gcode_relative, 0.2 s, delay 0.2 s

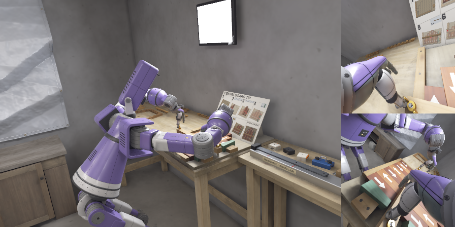R 471 -204 97, -1 5 -100, -25 97 5, 52, tips 20 0 124, 15 91 125, 7 43 74, -10 40 66. L 541 183 95, 4 2 -100, -81 -58 -4, 52, tips 11 0 124, 15 -91 126, 6 -43 74, -10 -40 66. Base. Camera -381 -1350 703, 46 84 -28, 86 -51 -10

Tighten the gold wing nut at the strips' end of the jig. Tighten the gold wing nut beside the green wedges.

T1 G91 G1 X7.0 Y-2.3 Z-0.4 A0.0 B0.2 C1.5 S45.0
T1 M100 (thumb) -2.5 0.4 -0.2
T2 G91 G1 X1.0 Y-8.2 Z0.1 A-0.1 B-0.2 C1.4 S45.0
T2 M100 (thumb) 0.9 -0.4 0.1
